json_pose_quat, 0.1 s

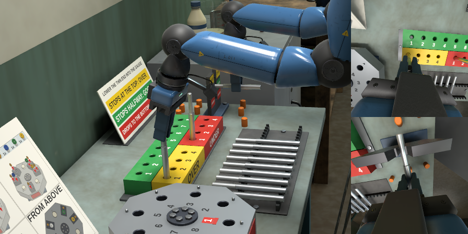R 430 -348 89, -1 0 -100, -10 -99 0, 14. L 541 151 154, 26 -5 -96, -20 -98 0, 13. Base. Camera 219 1328 681, 22 -90 -37, -98 -21 -8
{"right": {"position": [0.430, -0.348, 0.089], "rotation": [0.000, -0.999, 0.050, 0.003], "gripper": 0.014}, "left": {"position": [0.541, 0.151, 0.154], "rotation": [0.014, 0.986, -0.101, 0.135], "gripper": 0.013}, "base": [0.000, 0.000, 0.000]}

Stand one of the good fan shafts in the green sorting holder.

{"right": {"position": [0.429, -0.348, 0.082], "rotation": [0.000, -0.999, 0.050, 0.002], "gripper": 0.000}, "left": {"position": [0.541, 0.151, 0.147], "gripper": 0.008}}
